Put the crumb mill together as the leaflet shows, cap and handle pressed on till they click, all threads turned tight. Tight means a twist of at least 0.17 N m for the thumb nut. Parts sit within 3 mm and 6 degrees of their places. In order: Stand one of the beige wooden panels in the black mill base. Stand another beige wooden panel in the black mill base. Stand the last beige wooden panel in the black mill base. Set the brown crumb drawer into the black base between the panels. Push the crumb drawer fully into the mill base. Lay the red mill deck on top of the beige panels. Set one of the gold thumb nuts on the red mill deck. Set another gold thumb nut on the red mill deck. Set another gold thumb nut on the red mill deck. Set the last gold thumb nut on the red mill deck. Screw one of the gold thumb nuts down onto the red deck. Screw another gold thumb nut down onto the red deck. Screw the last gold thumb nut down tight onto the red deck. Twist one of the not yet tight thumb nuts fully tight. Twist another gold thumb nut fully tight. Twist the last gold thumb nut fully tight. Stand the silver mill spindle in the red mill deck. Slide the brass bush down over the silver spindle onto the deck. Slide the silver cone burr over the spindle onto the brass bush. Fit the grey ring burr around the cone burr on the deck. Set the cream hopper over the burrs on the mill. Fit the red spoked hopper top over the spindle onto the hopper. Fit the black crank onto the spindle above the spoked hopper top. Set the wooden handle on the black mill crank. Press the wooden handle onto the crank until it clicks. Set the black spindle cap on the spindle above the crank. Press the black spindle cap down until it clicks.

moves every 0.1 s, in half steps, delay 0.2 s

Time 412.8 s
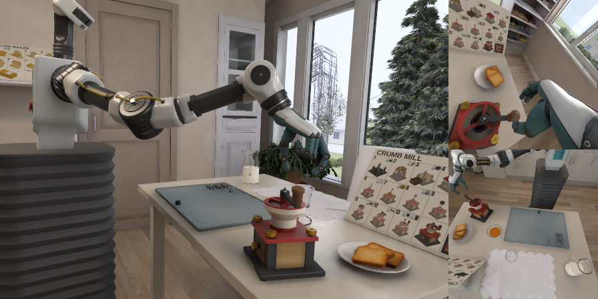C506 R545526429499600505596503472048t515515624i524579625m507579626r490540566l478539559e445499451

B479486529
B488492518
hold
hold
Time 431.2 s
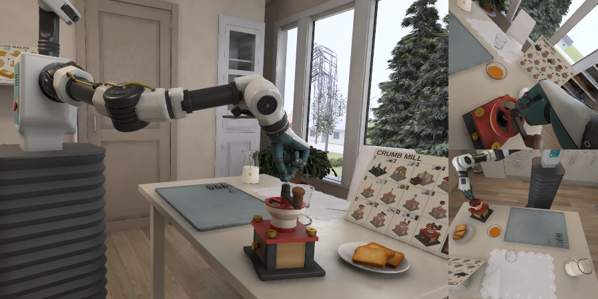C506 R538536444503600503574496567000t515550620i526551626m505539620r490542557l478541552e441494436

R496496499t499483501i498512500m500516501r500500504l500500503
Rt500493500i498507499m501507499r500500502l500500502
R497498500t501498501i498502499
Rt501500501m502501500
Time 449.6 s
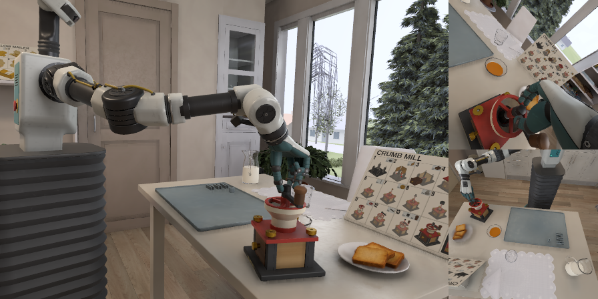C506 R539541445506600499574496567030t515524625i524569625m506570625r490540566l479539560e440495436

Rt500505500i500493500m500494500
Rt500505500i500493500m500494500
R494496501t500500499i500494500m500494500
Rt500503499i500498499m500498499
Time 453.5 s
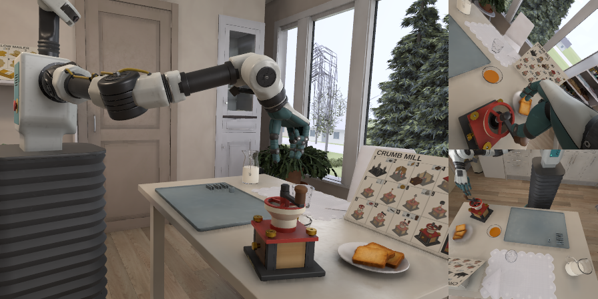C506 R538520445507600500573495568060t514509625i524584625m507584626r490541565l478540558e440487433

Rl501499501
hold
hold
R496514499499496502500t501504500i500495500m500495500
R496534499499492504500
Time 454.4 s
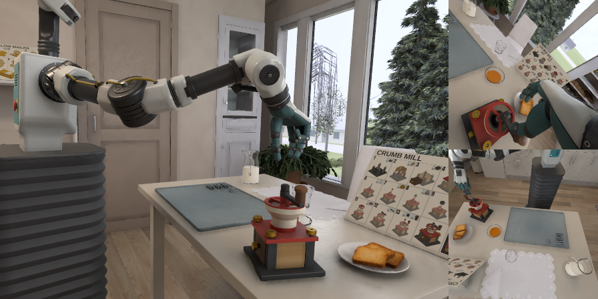C506 R538523445504600500570497571052t515513625i524579625m507580626r490540566l479539560e444492440

R494518501499494502500t500502500i500498500m500498500r500500499l500501500
R492504504i500501500m500501500r499500500
Rt499497500i500502500l500500501
Rr500500501
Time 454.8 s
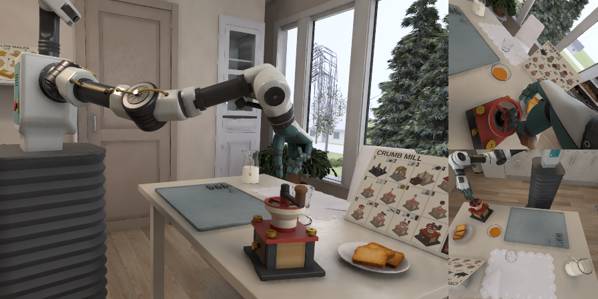C506 R539532445500600501566500575042t516519624i524575625m506575625r490540565l479539559e449494448

Rt500499500
hold
R493502503t500505500i500495500m500495500
R493516503
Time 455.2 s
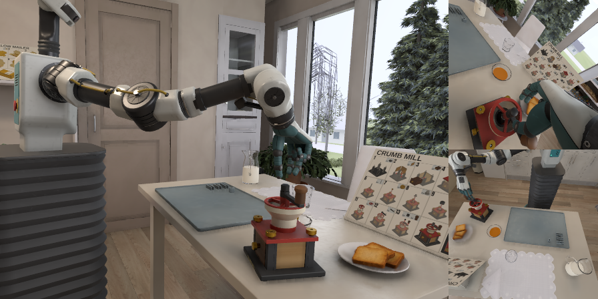C506 R539532445500600500565500576047t515516624i524577625m507578625r490540566l479539560e449494448

R493526503t500505500i500495500
R492532501t500504500i500495500m500495500
R492528501t500504500i500495500
R492518501t500504500i500495500m500496500
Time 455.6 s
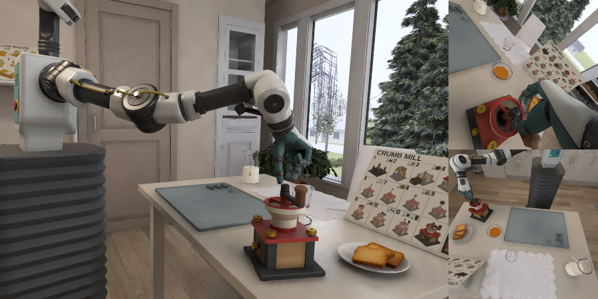C506 R539537445500600500565500576037t515521624i524572625m506573625r490540566l479539560e449495448

R493508503t500504500i500495500m500495500
Rt500504500i500495500
Rt500504500i500495500m500496500
Rt500505500i500495500m500495500
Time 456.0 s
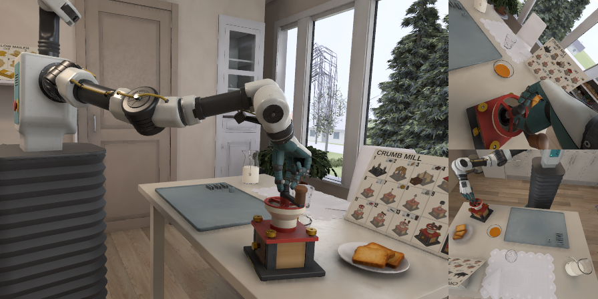C506 R539541445500600500565500576026t515525624i524566625m506568625r490540566l479539560e448496448

Rt500505500i500495500
Rt500505500i500494500m500495500
Rt500500499i500499500m500495500
Rt500499499m500495500
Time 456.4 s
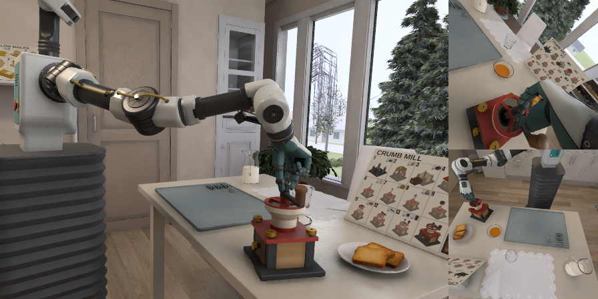C506 R539541445500600500565500576017t515530625i524561626m506562625r490540566l479539560e448496448

Rt500504499i499496499m500500499
Rt501510498i499493498m500499499r500500499l500500499
Rt501512498r500500497l500500497
R490496503m500498499l501500497
Rt501511497i499493498m499497498r500500497
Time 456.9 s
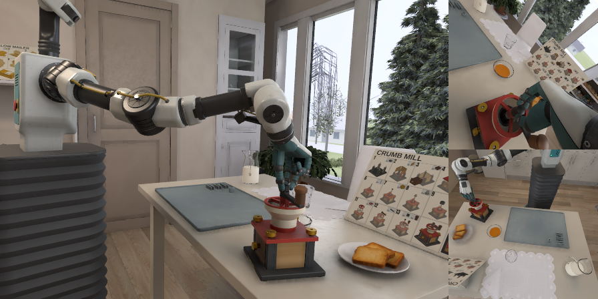C506 R539541445500600500565500576015t515529624i524560626m507560625r490540566l479539559e449496448

R490496503m499496498r500500497l501501498
Ri498493498l500500498
Rt502511498m500497499r500500497l500500498
Rr500500497l500500498
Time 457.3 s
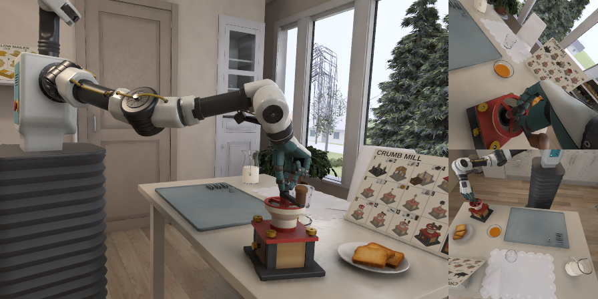C506 R539541445500600500565500576014t514531624i525560626m506560625r490540562l479540556e448497447

R492494501500504500500
R492496501500508500500t503510497r500501497l500501498
R494496501500512500500
R494496501500514500500
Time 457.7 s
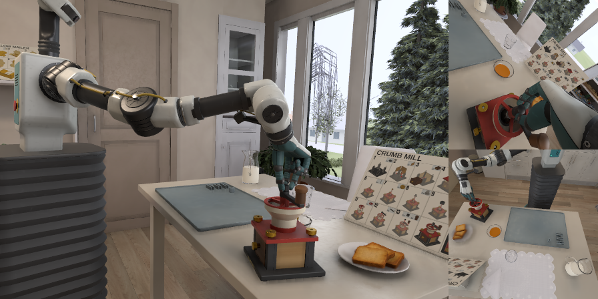C506 R538541445500600500566500575014t514531625i524560626m506560625r491540559l479540554e447497447

R494496501498516499500i499492497r499501499l500501498
R493496503498516499500
R493494500500514500500
R494494501500514500500t502511497r500501499
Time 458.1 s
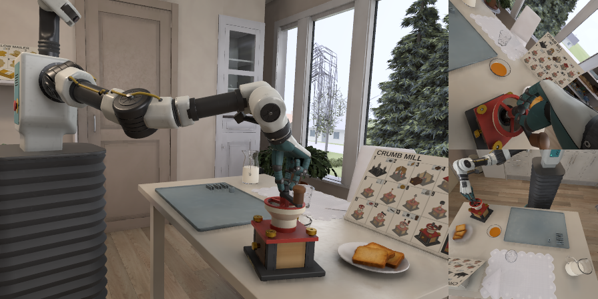C506 R539541445500600500573500568014t515531624i524560626m506560625r490541557l479541552e444498441

R493496503500512500500
R493496503500508500500i498492498r500501499
Rt503512497
hold
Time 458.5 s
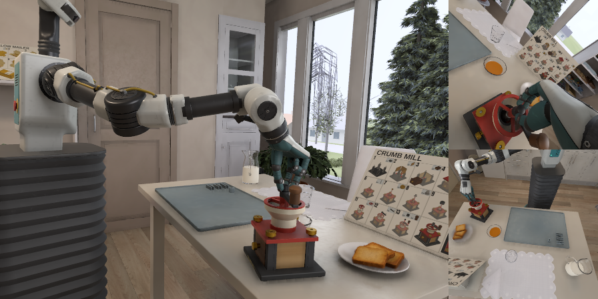C506 R538541445500600500580501561014t514531624i524560626m506560625r490542556l478542551e441496437

hold
R493496503
Rt502509498i499493498
Rt501503499i500498499m500499499
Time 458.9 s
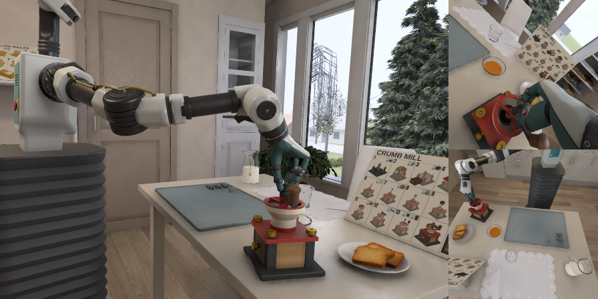C506 R538541445500600500580501559014t515531624i524560626m506560625r490543556l478542551e440496436

R494494501t500499500i500501500m500501500
Rt500497500i500503500m500503500
Rt500495500i500505500m500505500
Rt501486499i499517499m500515500r500498504l500499504
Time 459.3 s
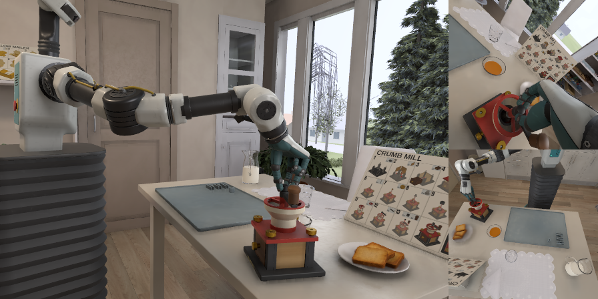C506 R538541445499600500580501559016t515530625i525561626m506560625r490543556l478542551e440496436

Rt501490499i499514499m500513500r500499504l500499503
Rt500494500i499509500r500498507l501498506
Ri500502500l500499503
Rm500500501r500500504
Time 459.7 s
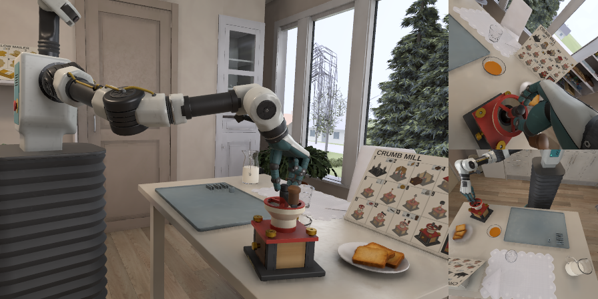C506 R538541445500600500580501559039t515519624i524574626m506573625r490541559l478541553e440496436

Rr500500502l500500502
Rr500500502
Rr500500502
Rr500500502l500500502
hold
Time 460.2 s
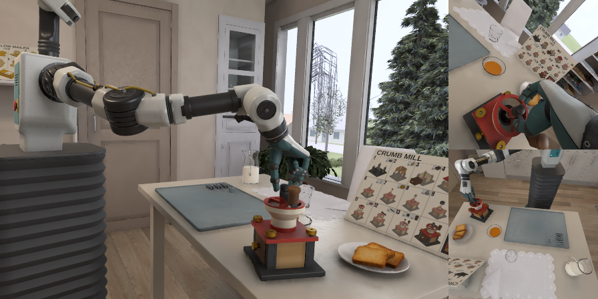C506 R538541445499600500580501559042t515518625i524576626m506575626r490540565l478540558e440496436

Rl501500501
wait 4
R496494502
hold
R496496502
hold
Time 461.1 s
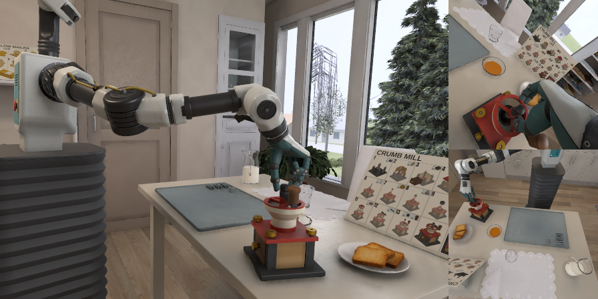C506 R539541445500600500580501559042t515518625i524576626m506575626r490541566l479540559e441496437

hold
R492512501
R490526500
R490532500
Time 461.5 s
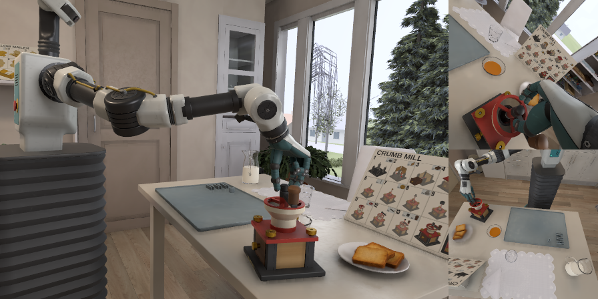C506 R539541445500600500580501559042t515518625i524576626m506575626r490541566l479540559e441497437

R493528500
R495516504
R495504504
hold
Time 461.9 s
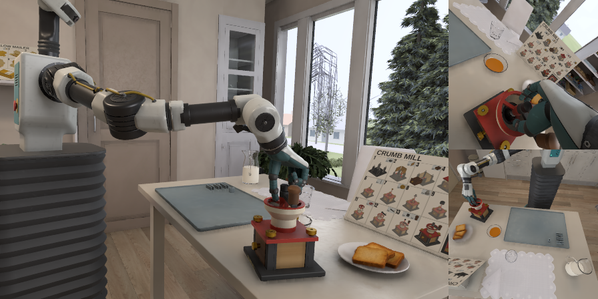C506 R538548445499600500580501559042t515518625i524576626m506575626r490541566l479540559e440499437

hold
Rt500505500i500494500m500494500
hold
R494498501t500505500i500494500m500494500
Rt500505500i500494500m500494500
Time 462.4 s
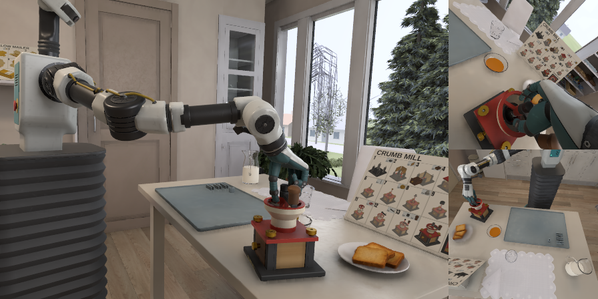C506 R538548445500600500580501559037t515520625i524573626m506572626r490541566l479540559e440499437

R494498501501500498500t500504500i500494500m500494500
R494496501t500505500i500494500m500494500
Rt500505500i500494500m500494500
Rt500505500i500494500m500499500
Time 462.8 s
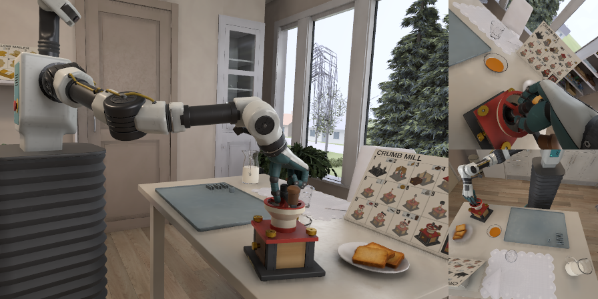C506 R538549445500600500580500559026t515525625i524567626m506566626r490541566l479540559e440499437

Rt500505500i500494500m500500499
Rt500501500i500498500m500497499
Rt500505498i499497498m500494498r500500499
Rt501509497i499495498m500492498r500500497l500500497
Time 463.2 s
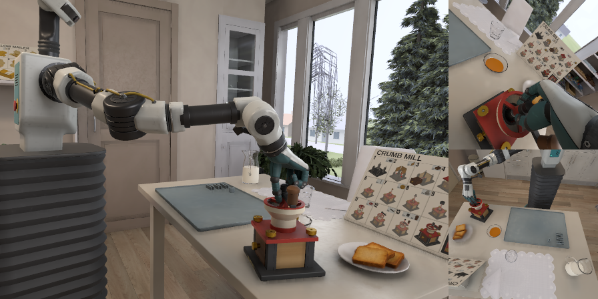C506 R538549445500600500580500559017t515530625i524561626m506564626r490541566l479540559e440499437

Rt501510497i499495498m500494498
Rr500500497
Rr500500497l501500498
R494494501m500494498r500500497l501501498
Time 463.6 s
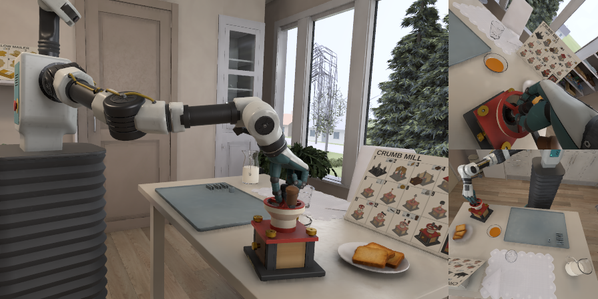C506 R538549445500600500580500559016t515530624i524560625m506562626r490540563l479540557e440499437

Rr500500497l501501498
R496494499500494500500t501510497r500500497l500500498
R494494501500486500500t501511497l500500498
R496494502498482499500i499495498r500501497l500500498
R495494504498484499500l500501498
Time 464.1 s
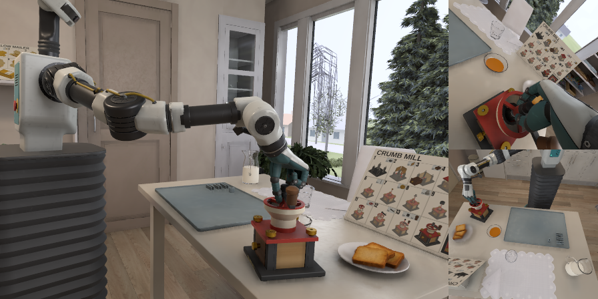C506 R538549445500600500579500561016t515530624i524560625m506562626r490540560l479540554e441500438

Rt500512497
R493496503t500511497r499501499
R492496501500500500500t500509498i499496499m500495498r499501499l500501499
hold
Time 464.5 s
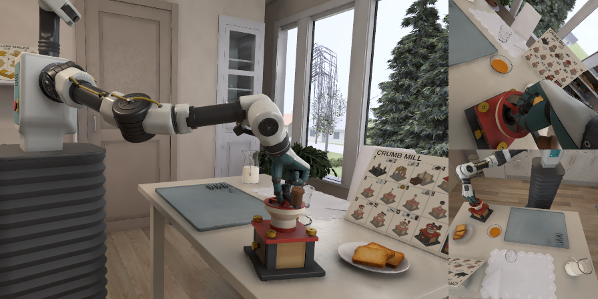C506 R539549445500600500573500568015t516530624i524560625m506561626r490541557l479541552e444500443

Rr500501499
hold
Rt500506499i499498500m500497499
Rt500502500i500499500m500499500
R494494501t500498500i500502500m500502500r500499500
Rt500496500i500504500m500504500
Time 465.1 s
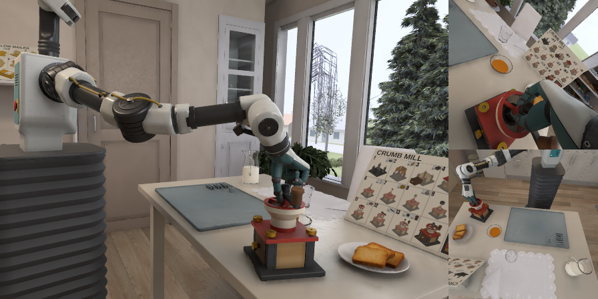C506 R539549445500600500573500569016t516529625i524560626m507562626r490542556l478542551e444500443

Rt500494499i500509499m500508499r500499501l500499501
Rt500487500i500515500m500514500r500499502l500498504
Rt500491500m500511500r500499506l500499503
Rr500499505l501498505
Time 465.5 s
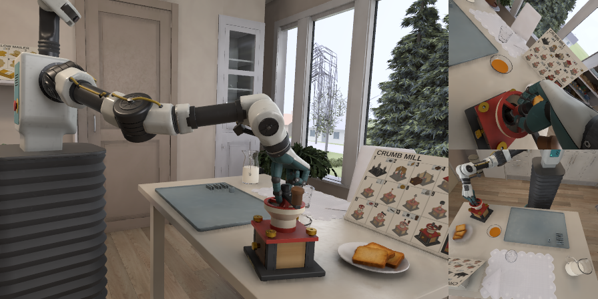C506 R539549445500600500573500569027t515525624i524566625m507568625r490541557l478541551e444500443

Ri500502500l501500503
Rr500500502l500500503
Rr500500502l500500503
Rr500500502l500500502
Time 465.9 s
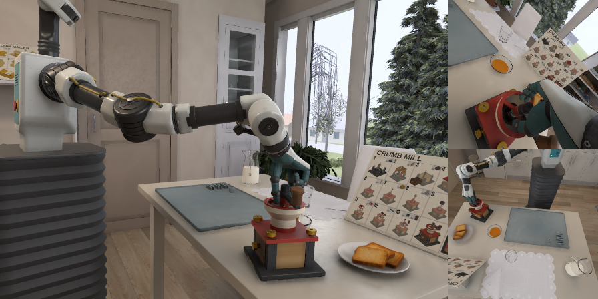C506 R539549445500600500573500569044t515517625i524576626m507577626r490540562l479540556e444500443

Rr500500502
Rr500500502l500500501
R493494503r500500502
hold
Rl501499501
hold
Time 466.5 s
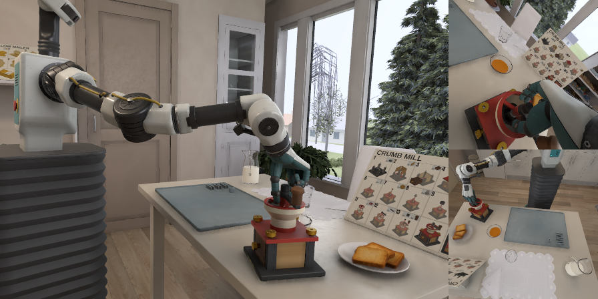C506 R539548445500600500573500569044t515517625i524576626m507577626r490540565l478540559e444500443

hold
R493480500t500501500i500499500m500499500
R493464500t500506499i500497499m499497499r500500499l500500499
R493460500t500504500i500496500m500496500r499500500
R493466500t500504500i500498500m500497500r500500499
